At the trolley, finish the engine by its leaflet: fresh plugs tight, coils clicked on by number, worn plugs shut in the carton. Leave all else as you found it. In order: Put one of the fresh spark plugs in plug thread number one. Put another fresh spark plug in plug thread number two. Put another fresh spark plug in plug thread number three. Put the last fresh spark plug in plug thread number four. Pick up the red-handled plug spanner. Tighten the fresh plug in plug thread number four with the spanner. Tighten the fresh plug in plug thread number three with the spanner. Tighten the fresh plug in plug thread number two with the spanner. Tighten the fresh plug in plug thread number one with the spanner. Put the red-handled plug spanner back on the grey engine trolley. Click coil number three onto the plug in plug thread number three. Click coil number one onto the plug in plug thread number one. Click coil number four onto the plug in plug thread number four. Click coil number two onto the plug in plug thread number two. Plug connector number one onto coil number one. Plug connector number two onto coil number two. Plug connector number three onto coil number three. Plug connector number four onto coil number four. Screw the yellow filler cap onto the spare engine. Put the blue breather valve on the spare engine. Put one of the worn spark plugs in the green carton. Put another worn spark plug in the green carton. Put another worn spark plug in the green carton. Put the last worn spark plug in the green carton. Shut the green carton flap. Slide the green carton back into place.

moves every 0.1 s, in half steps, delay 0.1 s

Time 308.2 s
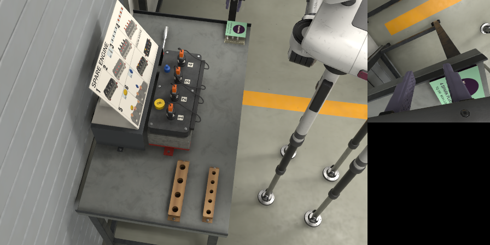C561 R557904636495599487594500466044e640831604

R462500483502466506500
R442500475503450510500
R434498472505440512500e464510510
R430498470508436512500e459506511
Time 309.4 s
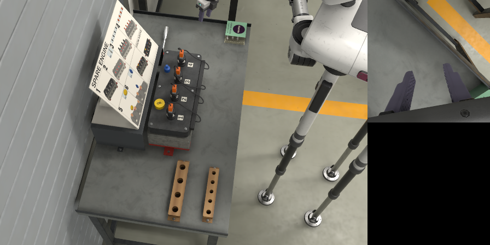C561 R520903620488599491565515575044e617835608

R430498470511438509500e446504498
R430498470511436509500e445498497
R430498470513436510500
R430500470513438510500
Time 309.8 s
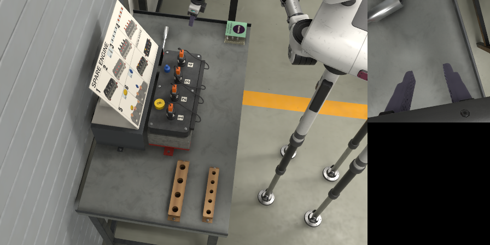C561 R506903614485598492524512596044e606836608

R430496470513438510500
R432498469513438510500e444504490
R432498469515438508500e444498487
R430498470516438507500e440498485
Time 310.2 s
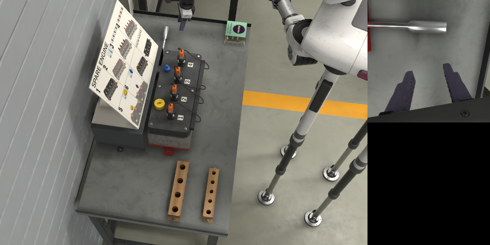C561 R491903607481598494480502598044e594838606

R430498470516438507500e443500482
R430498470516438507500e441502479
R430494470516438507500e444500477
R432500469516438507500e442502475
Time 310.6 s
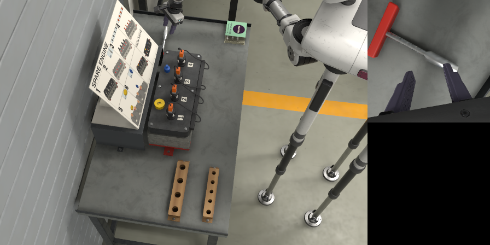C561 R475902600478597496435489575044e578838601

R430500470516438507500e443504472
R430498470519438507500e444500471
R430496470519438507500e440500467
R430496470519438507500e441500464
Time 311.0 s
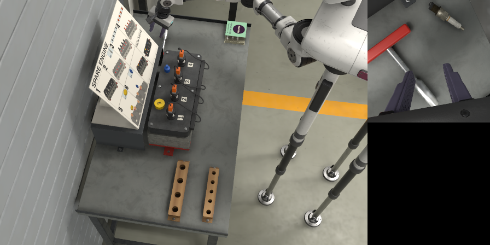C561 R463902595475597497412479543044e569838596

R430496470519440507500e444498461
R432500469521440506500
R433498470521440506500
R441498474519448504500
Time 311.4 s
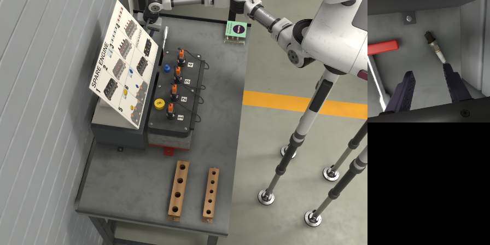C561 R448902589472596498404472499044e557838588

R455498481514460504500
R475498489507478502500
R490500498504492502500
hold
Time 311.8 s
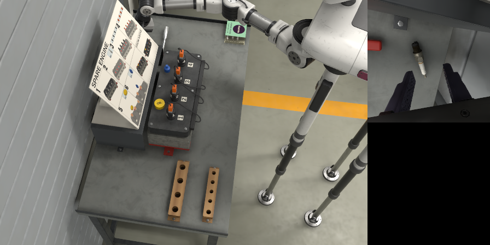C561 R440901585470596499408471473044e548839580

hold
R497518518511504504470
R494538536522508508500
R490554550532510510500e500510500
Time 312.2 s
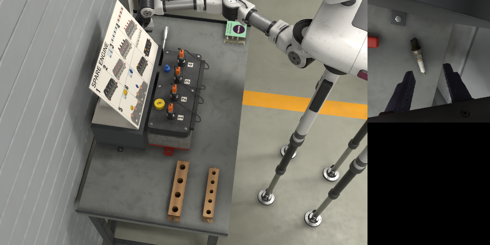C561 R440904588468595505408471473044e548839581

R488558554535510510500e495512494
R486554546528508508500e491518486
R486546530515504506500e485524482
R490526513507502502500
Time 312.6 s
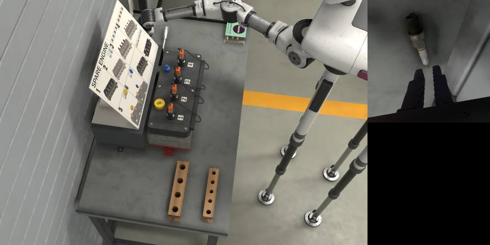C561 R438915597464590526408471473014e548843579

hold
hold
hold
R500500500500500500486
hold
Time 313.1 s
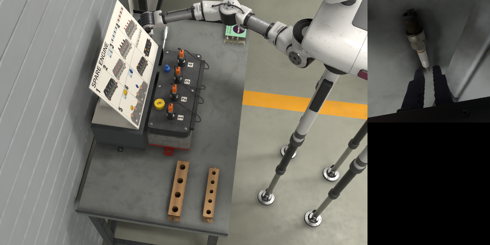C561 R437917598464589528408471473014e546844577

hold
hold
hold
hold
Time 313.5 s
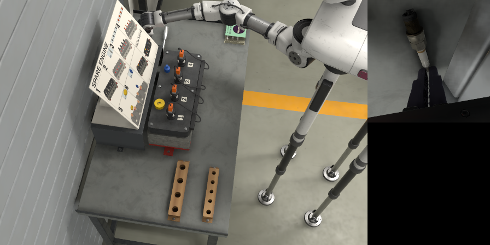C561 R437917598464589528408471473004e546844577

R515480496496506501500
R532464491490516503500
R551464496481532505500
R562480500475546508500
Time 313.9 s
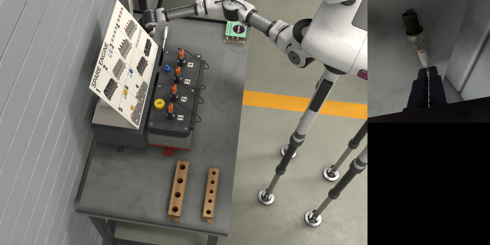C561 R443912597465590526407467485004e552841584

R566490504471556509500e556488547
R568492506468558509500
R569492507470558507500
R568492506471558506500
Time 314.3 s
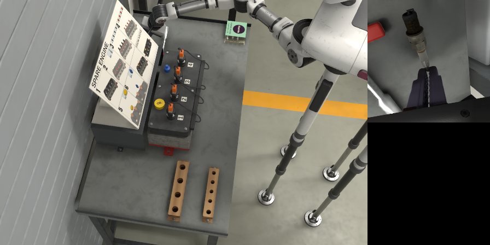C561 R454910598468592521410463524004e561840591

R566492504470558505500e553502531
R566492504470560505500e557500530
R568490506473560505500e556498529
R568492506473560502500
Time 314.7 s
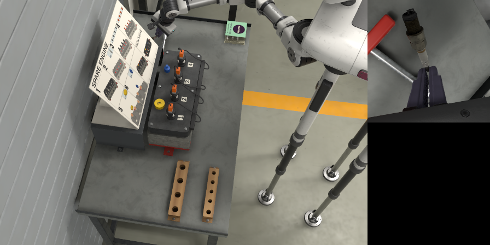C561 R470908599472595515435470570004e576840600

R566490504474558501500
R566492504474560501500
R566490504476560499500
R568490506477560498500e554504515
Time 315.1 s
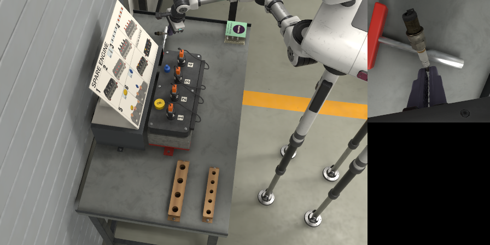C561 R482906600476597509466483592004e584842603

R568490506477560498500e553502513
R566490504477560498500e554502512
R566492504479560497500e553506510
R566490504479562494500e553506507
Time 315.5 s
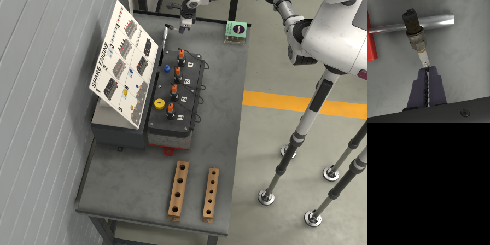C561 R496904601480598504508498600004e596843606

R568490506479562494500e552504506
R566490507481562493500e554502505
R566492507482560491500e552502503
R566490504482560491500e551500501
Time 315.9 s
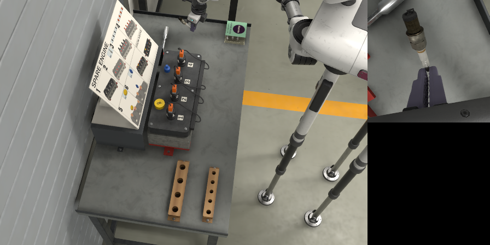C561 R509902602485599498550510586004e607843607

R566490504484562490500
R566490504484562490500
R566490504485562489500
R568490506485562489500e549496496
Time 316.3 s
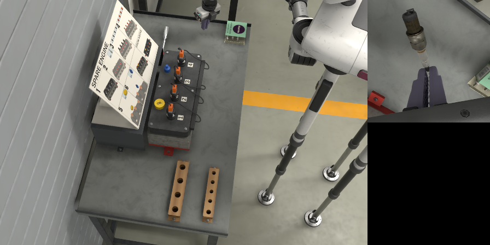C561 R523900603490599492583513555004e618844607

R565490505487562488500e553492495
R566490504487560485500e552492493
R566490504487560485500e548496491
R563494507490558485500e549496490
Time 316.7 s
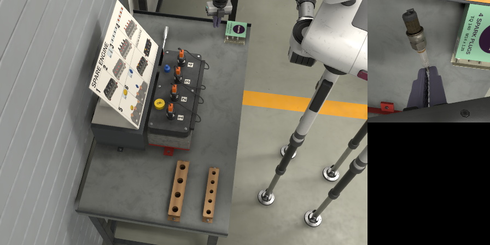C561 R537898604494599486599507513004e629843606

R548516504492544488500e539506491
R531536503495528491500e520514493
R513532500e507514496
R504514502499504498500e502506499
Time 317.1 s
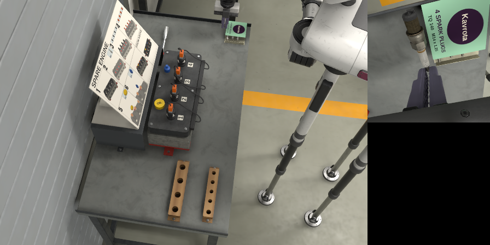C561 R546902605498598482599500485004e637844604

R500502500
hold
hold
hold
R513496478485500504500
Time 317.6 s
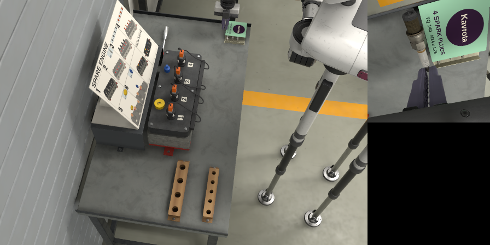C561 R546903605498598482599499484004e637845604

R529492454468500506500
R543488433454500507500
R548486420444500508500e551550470
R551484415440500509500e553556463
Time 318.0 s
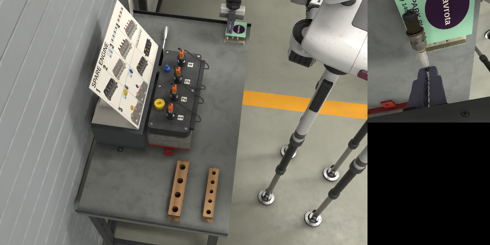C561 R553900592492589454599500484004e646853599

R554482418437498509500e552560459
R548486433440498509500
R541494452444500508500
R526506484455500506500
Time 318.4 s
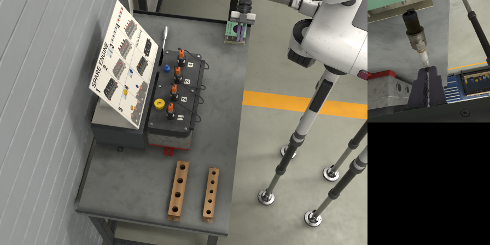C561 R562897580488566425599500484004e653863593

R512516511470498505500
R505522522486498502500e487508503
R503524519500500500500e495486510
R503524516512500498500e503474510
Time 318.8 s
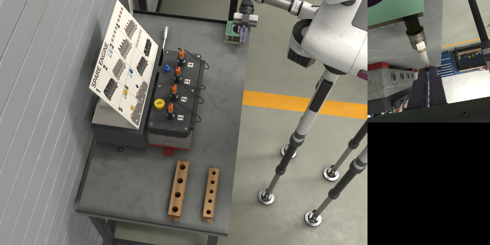C561 R565901581487550414599500485004e653870590

R502524512516500497500e505474509
R501516507e505480506
Re503492503
hold
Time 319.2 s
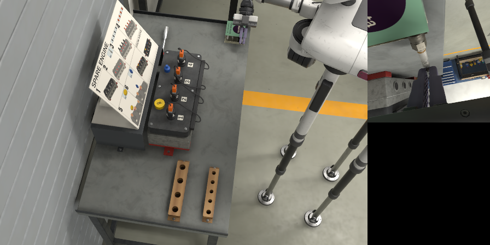C561 R565905583487557419599500485004e654865592

hold
R501508504512500498500
R501514510521500498500
R501516507526500497500
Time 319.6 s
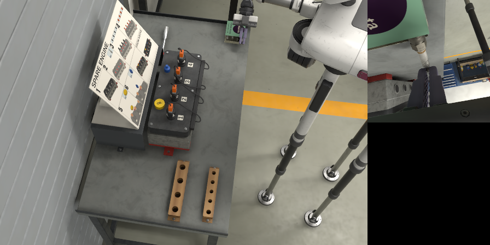C561 R565906584488563423599500485004e655864592

R501516507523500496500
R501510504516500497500
hold
hold
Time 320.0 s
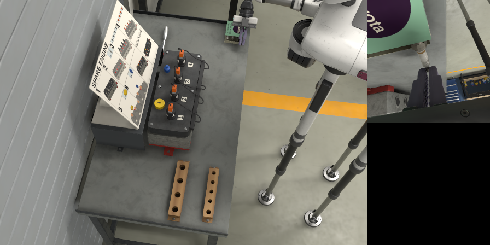C561 R565908584489571430599500485004e656862592

R500498503
R500500503503500500509
R501508507514500498500
R502514514526500497500
R502514521526500497500
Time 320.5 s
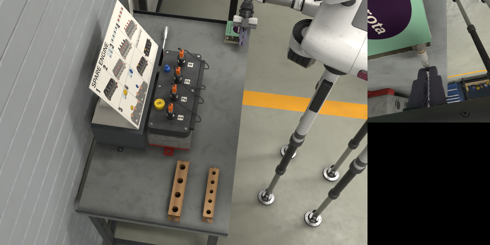C561 R565909585490575435599500485004e656861592

R505514527521500498509
R505510530514500498500
R506508529512500498500
R506508529512500498500
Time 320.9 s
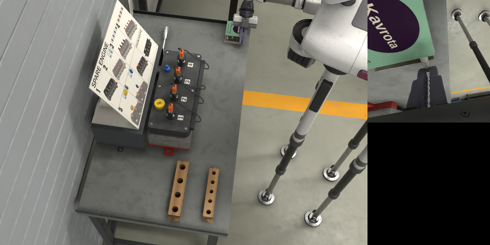C561 R566912590491583446599501485005e657858593

R503508526512500498500
R501506517
Re500490503
hold
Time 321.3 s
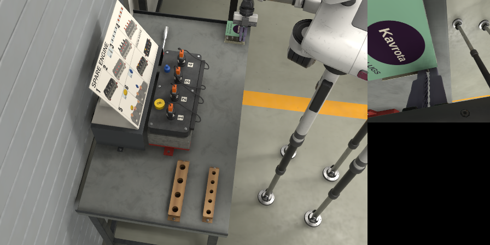C561 R567913595492587451599500485005e657857593

hold
hold
hold
R500500500500500500510
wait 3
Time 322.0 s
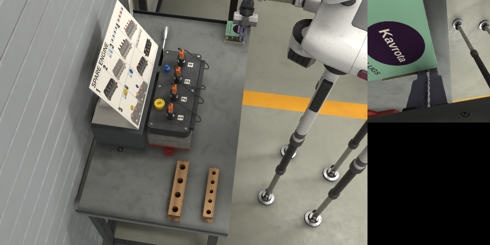C561 R567913595492587451599500485008e657855594

hold
hold
hold
hold
R495484491509500498515
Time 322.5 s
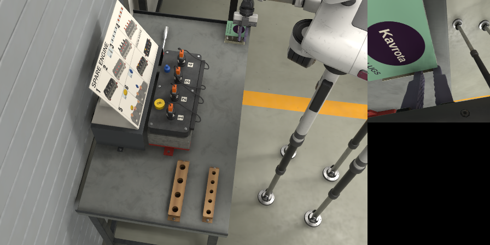C561 R567913595492587451599500485015e657855594

R490472485520500496500
R483472486539500493500
R478482490553500492500
R474488491562500492500
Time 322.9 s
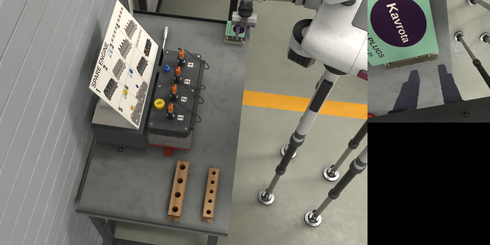C561 R564909592495595469599500485030e657850595

R474488491562500492500
R474488491560500491500
R475492492558500491500
R483522496540500495500e438480523
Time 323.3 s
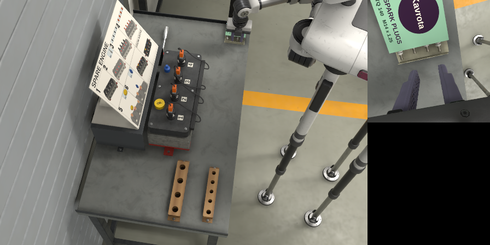C561 R559907590502599512599500485030e648840600

R492550499519500497500
R501558504
R502544509
R503520516
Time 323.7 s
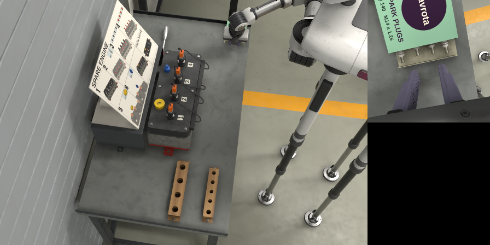C561 R558917591504597525599500485030e640841604

R502498521
R504486523
R505484525
R505490527
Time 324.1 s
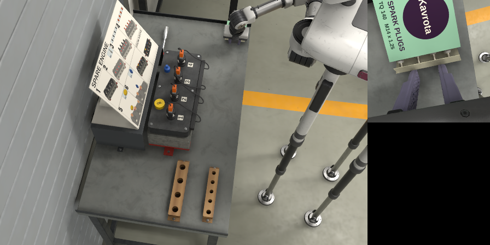C561 R558915594504597524599500485030e641840603

R505496527e509486498
R504502520
hold
hold
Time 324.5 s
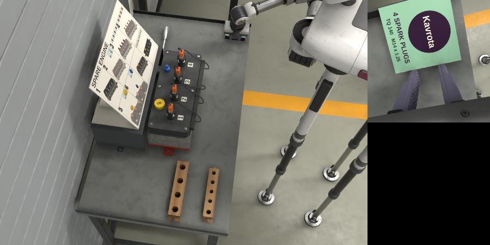C561 R559913598504597525599500485030e643837603

R499506496
R498506488
R498508491500500500500
R501510502
R502508512
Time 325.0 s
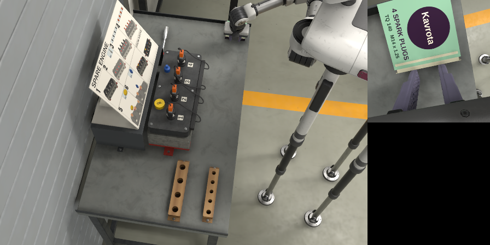C561 R559914597504597526599500485030e642838603

R503508513
R502508509
hold
hold
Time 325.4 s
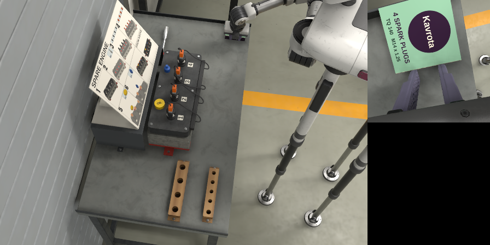C561 R559913598504597525599500485030e643838603

R499494490500500500540
R497478481497500500540
R500466500481500503540
R505462530468500506540
R507472546464500507540
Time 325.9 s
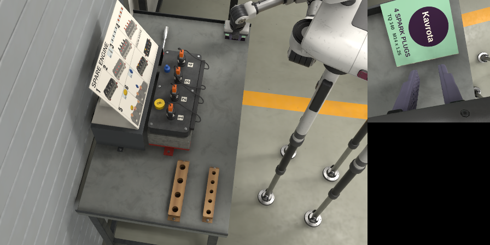C561 R559910597503598521599500485030e644837602

R505484540468500506540e525504489
R504494523481500503540
R501498507493500501540
R500500500500500500540
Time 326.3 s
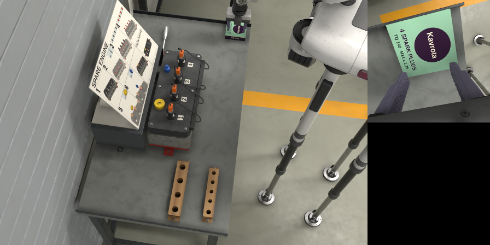C561 R560906604500600500599500485070e650837600

R500500500500500500500
hold
hold
hold
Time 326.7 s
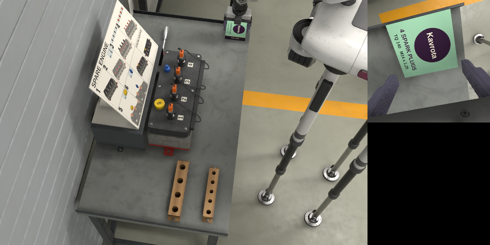C561 R560905604500600499599500485104e650837600

hold
R503512519
R505526537
R507536539
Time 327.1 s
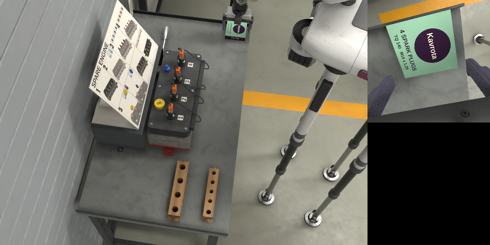C561 R560906605500600499599500485110e650838600

R505540527
R503540513
R501536504
R500522500
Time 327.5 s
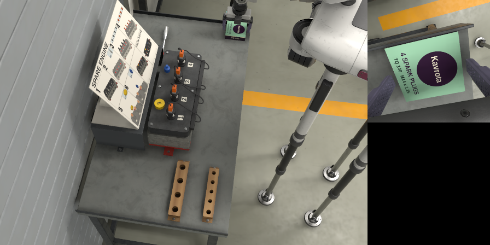C561 R561914611500600499599500485110e650842600

Re498498501
hold
hold
R498500501500500500497
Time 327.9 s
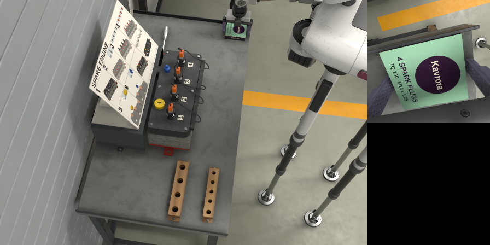C561 R561917611500600499599500485110e650843600

hold
R500500500
hold
R500500500500500500497
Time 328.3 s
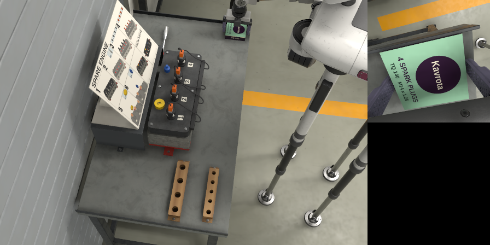C561 R561917611500600499599500485107e649843600

hold
R500500500500500500497
hold
R500500500500500500497
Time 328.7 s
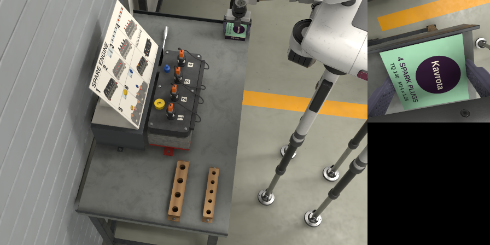C561 R561917611500600499599500485101e649843600

hold
R500500500500500500497
hold
hold
R500500500500500500497
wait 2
R497498487
